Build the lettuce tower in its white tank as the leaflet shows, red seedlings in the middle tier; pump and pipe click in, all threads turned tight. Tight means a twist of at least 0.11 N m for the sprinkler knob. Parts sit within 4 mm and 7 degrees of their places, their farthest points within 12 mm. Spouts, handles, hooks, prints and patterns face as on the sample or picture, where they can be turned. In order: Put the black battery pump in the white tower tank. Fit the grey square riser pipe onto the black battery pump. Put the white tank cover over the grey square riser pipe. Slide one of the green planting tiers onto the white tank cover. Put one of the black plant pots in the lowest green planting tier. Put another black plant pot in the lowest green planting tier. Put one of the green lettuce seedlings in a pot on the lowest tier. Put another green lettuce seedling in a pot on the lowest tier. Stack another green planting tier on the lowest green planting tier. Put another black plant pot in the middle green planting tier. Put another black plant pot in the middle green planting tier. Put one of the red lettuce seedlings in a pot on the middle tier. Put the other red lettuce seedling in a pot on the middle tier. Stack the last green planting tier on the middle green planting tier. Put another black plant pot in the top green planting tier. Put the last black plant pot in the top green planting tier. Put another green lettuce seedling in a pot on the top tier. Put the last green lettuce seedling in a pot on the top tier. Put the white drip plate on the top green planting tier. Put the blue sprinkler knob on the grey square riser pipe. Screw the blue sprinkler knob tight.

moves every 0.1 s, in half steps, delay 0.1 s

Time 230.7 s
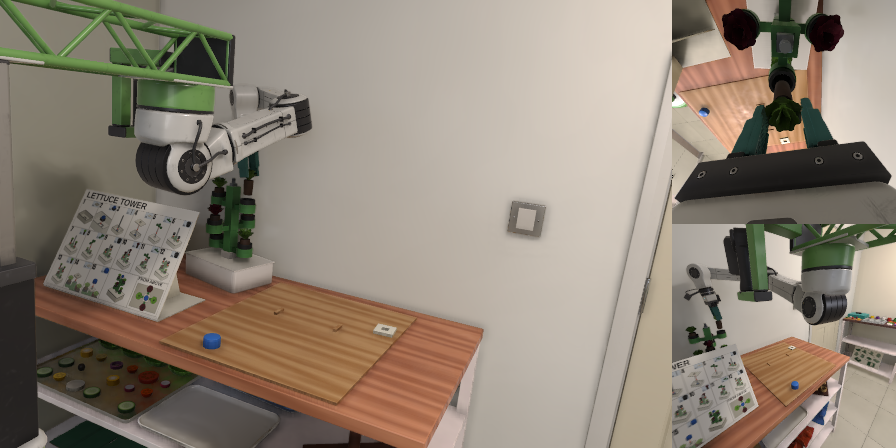C512 R437549644516599493542500591043e471500578

hold
R500510497
R501520496
R502530497
R501532498
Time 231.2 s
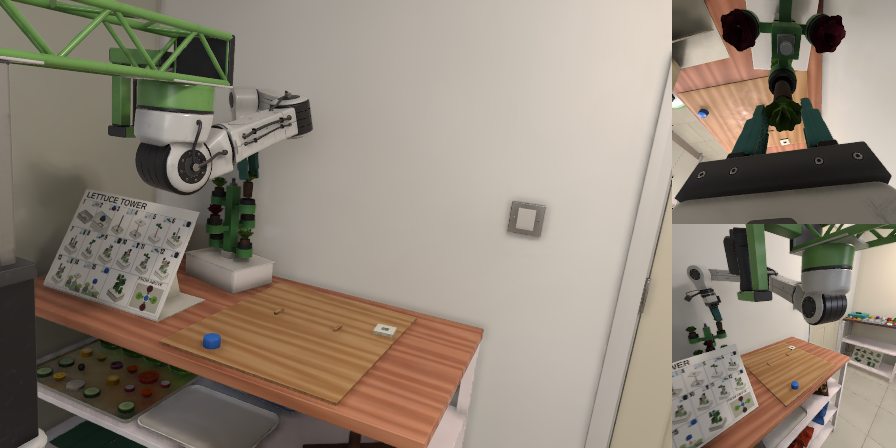C512 R437552643516599493542500591043e471501578

R500532500
R500530500
R500524500
R500516500
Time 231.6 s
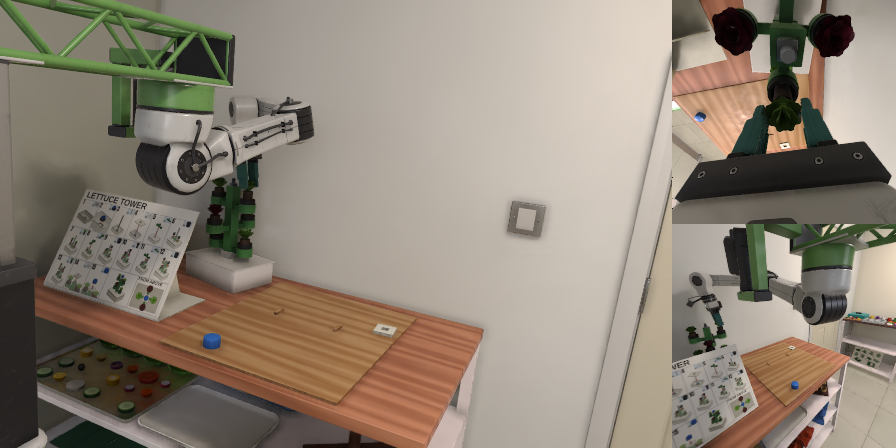C512 R437559643516599493542500591043e473505578

R500508500
hold
hold
R498500499498500499516
